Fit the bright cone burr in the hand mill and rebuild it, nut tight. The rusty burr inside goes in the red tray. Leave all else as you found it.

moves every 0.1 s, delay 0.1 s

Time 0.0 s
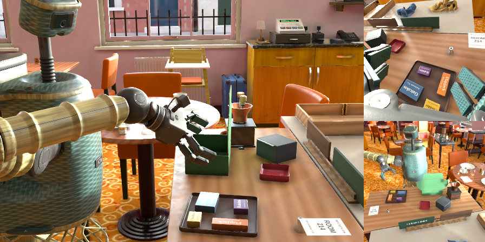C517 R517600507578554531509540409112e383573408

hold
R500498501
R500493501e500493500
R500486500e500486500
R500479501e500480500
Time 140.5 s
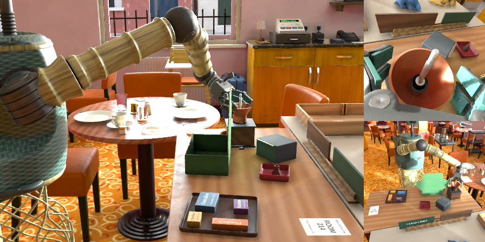C517 R562621668565555448438500422108e501529594

R500496499
R500490499
R499478500
R499466500e495482492
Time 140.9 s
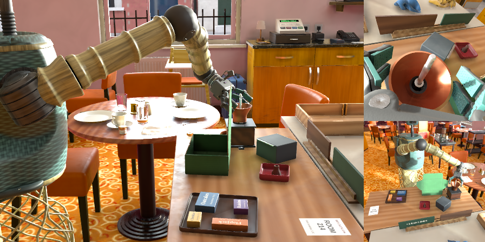C517 R562618667565556448438500422108e501528594

R499456500e494478490
R499451500501500501460e493476490
R490455500503501503460e493475487
R476465500506501506460e496478482
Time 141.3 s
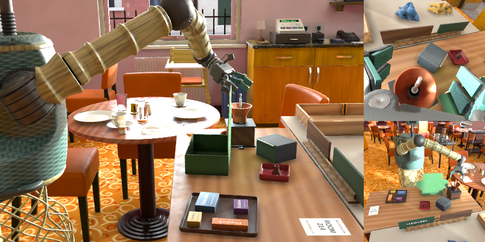C517 R562599667565557449438501422103e498519590

R463482501508501510460e500485479
R457497501510502513472e504493478
R453506501511503514500e507498477
R452508502512503514500e509501477
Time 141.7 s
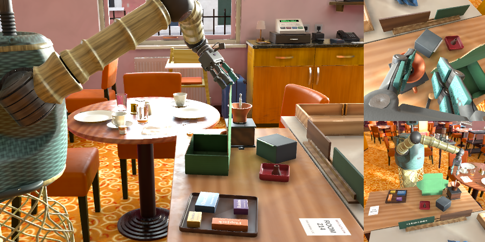C517 R546593668554572456436501423040e497512581

R452509502512502514500e510503477
R455511501512502515500e511507477
R461516502512502515500e513512478
R468521502512503515500e515518479
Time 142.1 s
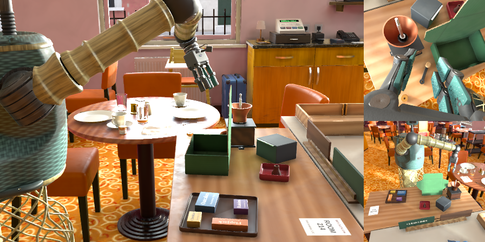C517 R526596669537588470434502425041e501513572

R475528502512503515500e517524479
R481534501512502515500e519531477
R488540501512502514500e521537477
R495545501512502514500e521541477
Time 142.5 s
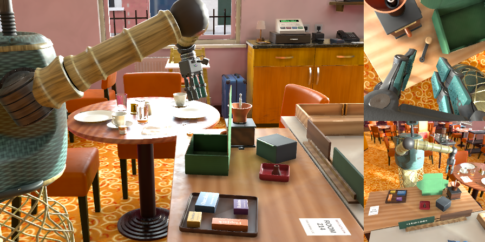C517 R516608670518597485431501428041e508522563

R498549501511502513500e519543479
R499551501509502510500e515541485
R499549501506501507500e511534493
R500546500e508528499
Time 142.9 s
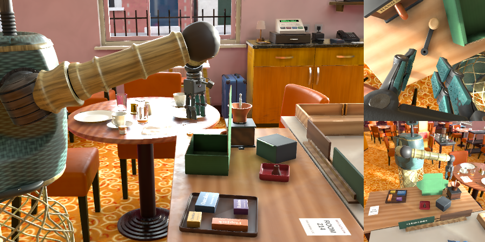C517 R515629670502600499429500430041e515539555

R500536500e505520502
R499524500
R500512500
hold
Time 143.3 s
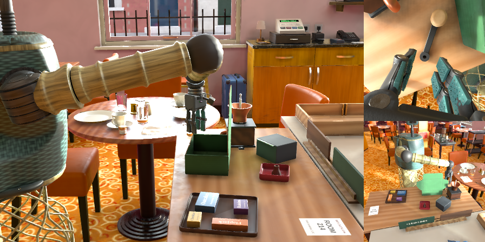C517 R515642670500600500429500430041e517547555

hold
R500500500
R500504500500501500500
R500508500500502500500
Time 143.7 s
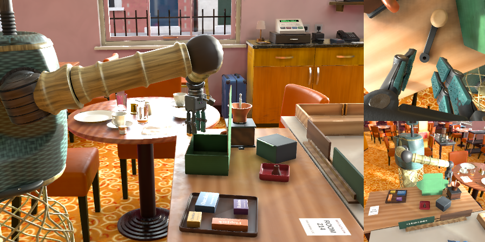C517 R515643670500600501429500430041e517548555

R500513500500504500500
R500516500500504500500e501508504
R500517500e502512503
R500516500
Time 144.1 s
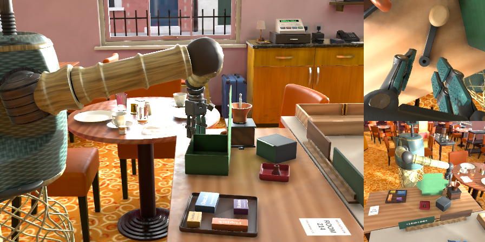C517 R515649670500600500425500433041e518550556

R500513500
R499510500
hold
R500501500
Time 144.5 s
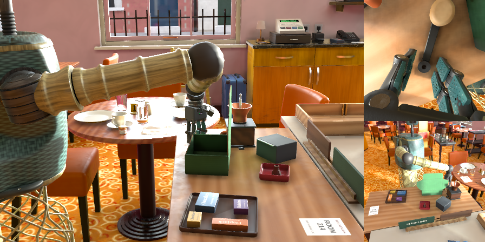C517 R515654670500600500425500433041e518553557

R500499500500500500469
hold
hold
hold
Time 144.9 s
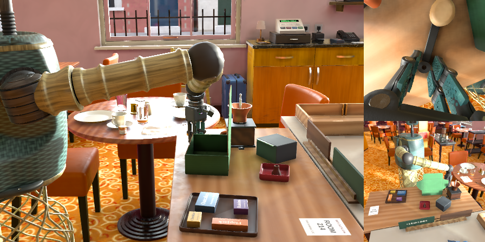C517 R515654670500600500425500433018e518554557

hold
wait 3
R500494500
R500486500
R499472500e498487496
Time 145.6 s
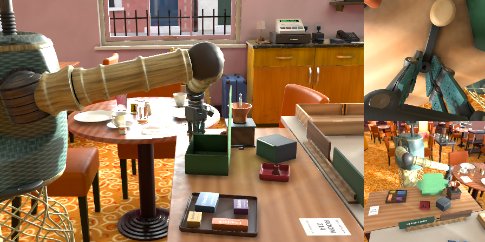C517 R515654670500600500425500433018e518553557

R499461500500501499500e497482494
R500452500500503500500e495475493
R499448500500505500500e494474493
R499447500499508500500e493473494
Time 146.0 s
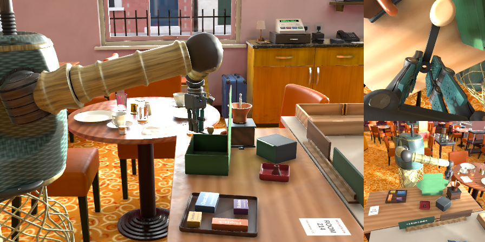C517 R515638670500600501424501435018e517545554

R499447500499512500500e492472495
R500447500500513501500e492473495
R501447501500513500500e491473496
R508451502500515500500e491475499
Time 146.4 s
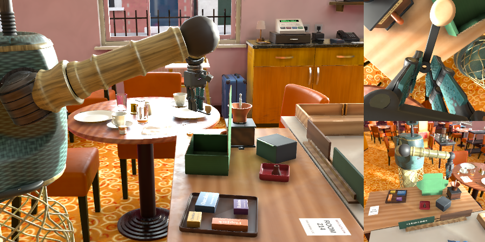C517 R515615670500600501415500448018e514533551

R518456504500516500500e492480502
R533469507500515500500e495490507
R544483508500514500500e498499512
R551492506500513500500e500503512
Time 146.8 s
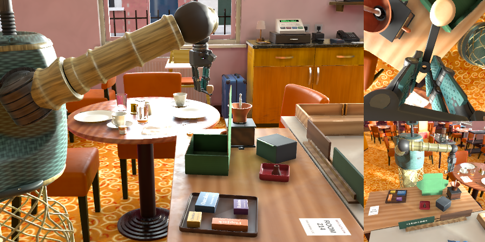C517 R523597671500600500405500468018e510525552

R553493502500513500500e501505511
R552494497500513499500e501505508
R551496493500513499500e502506506
R545503492500511499500e503509504
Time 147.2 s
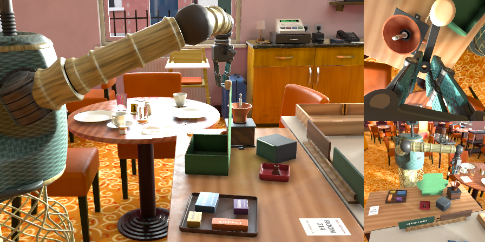C517 R545593672499600500401499487018e511527557

R536512493500509499500
R521517495500505499500
R508515498500502499500
R500508500
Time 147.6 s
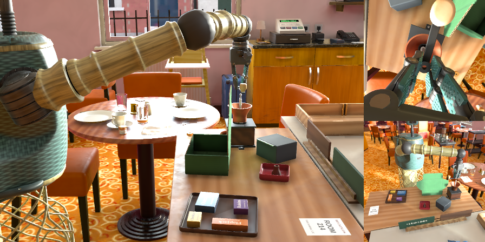C517 R560597669499600500400499500018e512531559

hold
hold
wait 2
R500500500
R500502500
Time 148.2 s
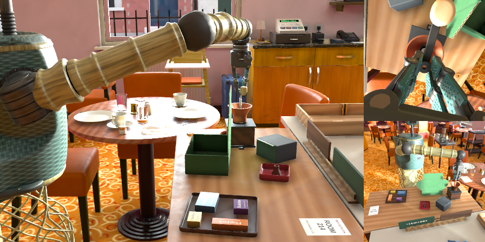C517 R560599669500600500400500501018e512532559

R500504500
R500505500
R500505500
R500506500
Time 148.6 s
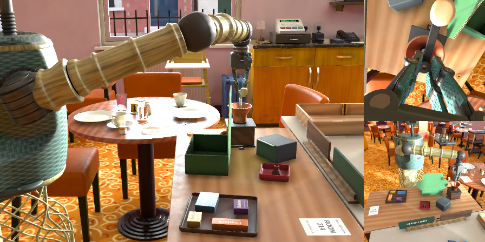C517 R560601669500600500400500501018e513532559

R500506500
R500506500
R500505500
R499505500
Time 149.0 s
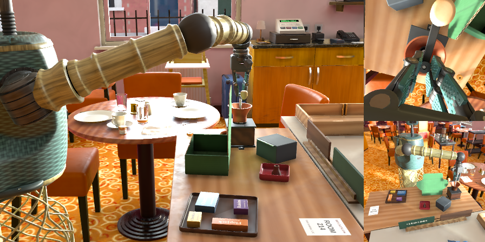C517 R561604669500600500400500501018e513533559

R499505500e502505499
R499505500
R500505500
R500505500
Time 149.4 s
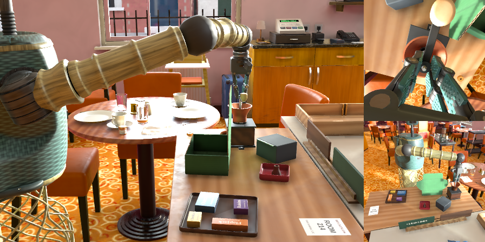C517 R561606669500600500400500501018e513535558

R499505500
R499506500
R500508500
R500500500
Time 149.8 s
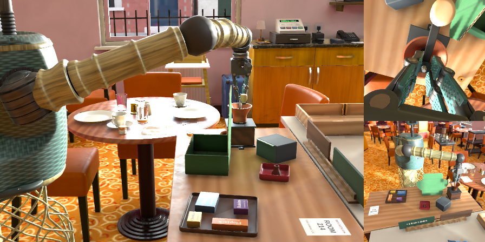C517 R561607669500600500400500501018e514535559

hold
hold
hold
hold
hold
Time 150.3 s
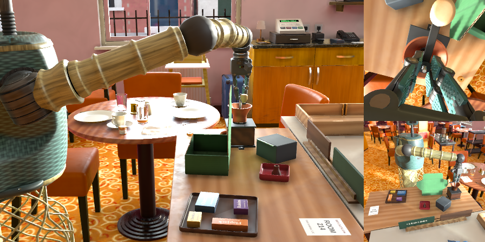C517 R561607669500600500400500501018e513535559

R499500500500500500523
hold
hold
hold
R500497500
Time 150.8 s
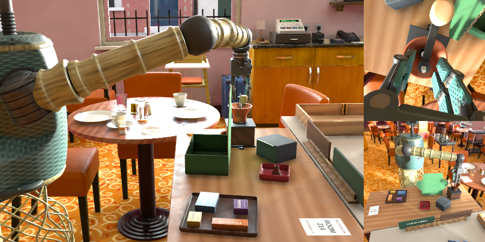C517 R561607669500600500400500501041e513535558

R500491500
R499481500
R498467501e495487500
R491462504500497500500e494485501
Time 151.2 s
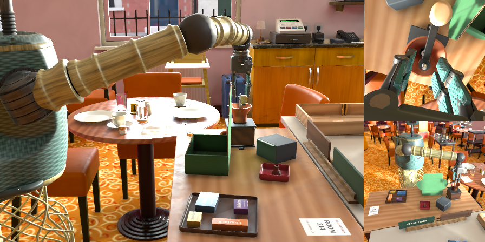C517 R561603669500600500400500501041e513533559

R477472510500490500500e495487503
R465486517499484499500e495490505
R459499520499482500500e497495508
R458507520500481500500e498498509
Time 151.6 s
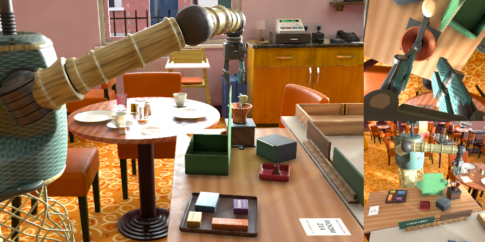C517 R552591673501600500401501488041e511527560

R458509520500481500500e499502509
R458508519500481500500
R458508520500481501500
R458509520500482501500e498503515
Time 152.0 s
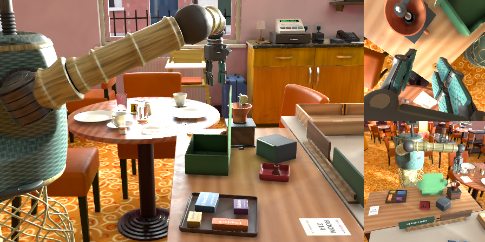C517 R534594681501600500408501460041e510527564

R461512518500482500500e499506515
R466515516500481500500e500508514
R470519514500481500500e501510514
R476524511500482500500e502512512
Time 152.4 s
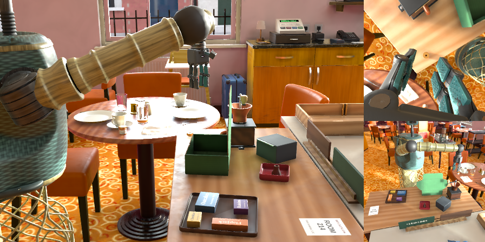C517 R518599690501600500423501436041e509529570

R481529509500481500500e503516510
R486533507500481500500e505521509
R491538504500481501500
R496543502500482500500
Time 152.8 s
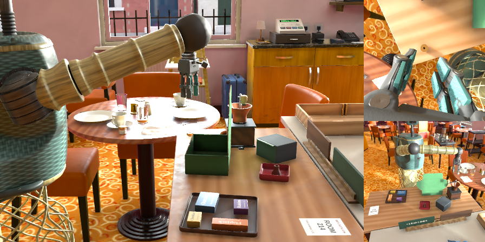C517 R509611694501600500444501417041e510535575

R499546501500485500500e506526505
R500547500500489500500e506528505
R500548500e505527505
R500542500e503521506
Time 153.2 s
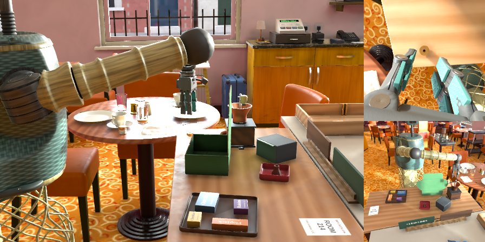C517 R508631694500600500464500407041e513546577

R500529500e502515504
R500516500e501508502
R500506500e501505500
hold
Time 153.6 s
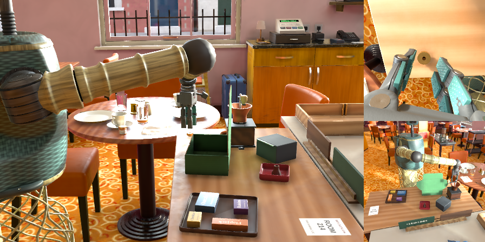C517 R508644694500600500465500406041e514553579

hold
R500504500
R501509500
R502514501
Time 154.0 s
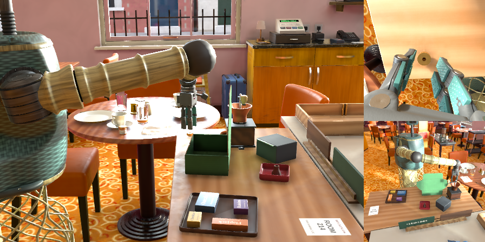C517 R508645694500600500465500406041e514554579

R502516501
R501515500
R501511500
R500506500e501506500
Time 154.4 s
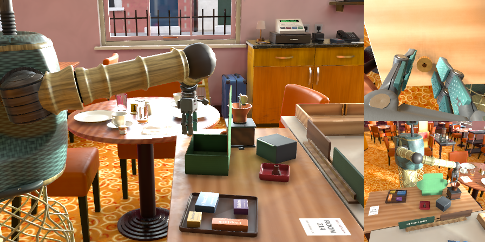C517 R508652695500600500465500406041e514557580

hold
hold
R500500500500500500479
R500500500
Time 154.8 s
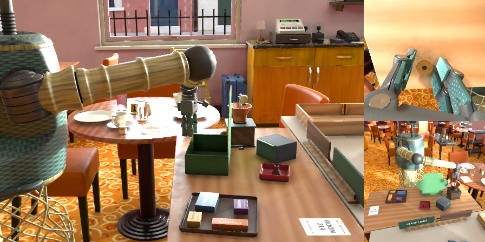C517 R509653695500600500465500406041e515558580

hold
hold
hold
R500499500500500500491
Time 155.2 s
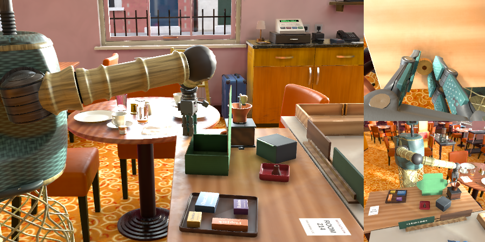C517 R509653695500600500465500406026e515559580

hold
hold
hold
R500494500
R499486500
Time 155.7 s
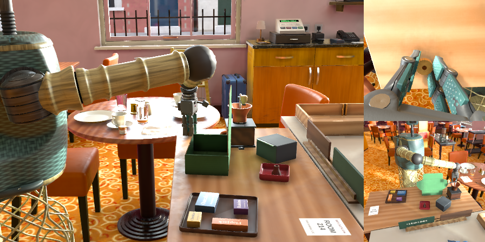C517 R509653695500600500465500406025e515558580

R499472500e499487497
R499461500500499500500e498480495
R499453500500497500500e497476495
R499449500499493500500e496475495
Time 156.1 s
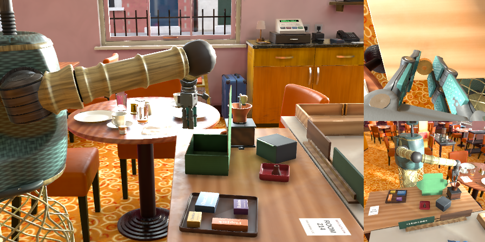C517 R509643695500600501465501406025e514553578

R499449500499488500500e496478495
R500451500500484500500e496479496
R501453499500482500500e497482494
R504455497499482500500e497484494
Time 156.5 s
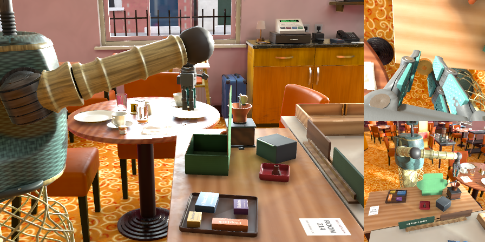C517 R509621695500600500481500402025e512543576

R509460495499482500500e498487493
R515465493500482500500e499489492
R521470491500482500500e501494489
R525476488500482500500
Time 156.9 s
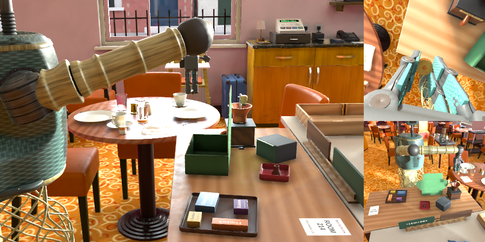C517 R513603692500600500508500400025e512537572

R532481485500482500500
R537486482500482499500
R542488480499482499500e505506485
R543490479499482499500
